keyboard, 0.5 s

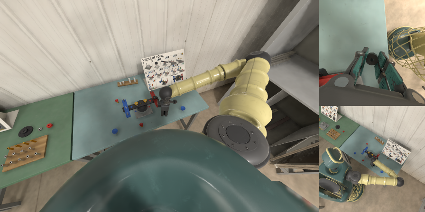R 38 727 418, -1 100 0, -8 0 -100, 28. Base. Head -33 57. Camera 803, 0 84 55, 100 0 0

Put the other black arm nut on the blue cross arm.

> a85 r65 s26 q39 x28
